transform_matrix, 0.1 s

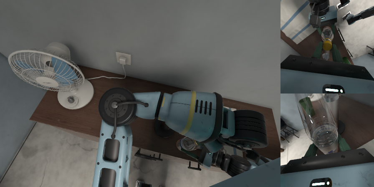R 393 6 75, 28 83 -48, 95 -32 1, 60. L 393 3 239, 0 0 -100, -71 70 0, 31. Camera 270 248 745, 44 5 -89, 22 -97 6
right matrix: 0.142 0.948 0.284 0.393 0.454 -0.317 0.832 0.006 0.879 0.010 -0.476 0.075; gripper: 0.060
left matrix: -0.705 -0.709 0.004 0.393 -0.709 0.705 -0.001 0.003 -0.002 -0.004 -1.000 0.239; gripper: 0.031

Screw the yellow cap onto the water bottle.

right matrix: 0.142 0.948 0.284 0.393 0.455 -0.317 0.832 0.006 0.879 0.012 -0.477 0.075; gripper: 0.050
left matrix: -0.705 -0.710 0.003 0.392 -0.710 0.705 -0.001 0.005 -0.002 -0.003 -1.000 0.233; gripper: 0.000
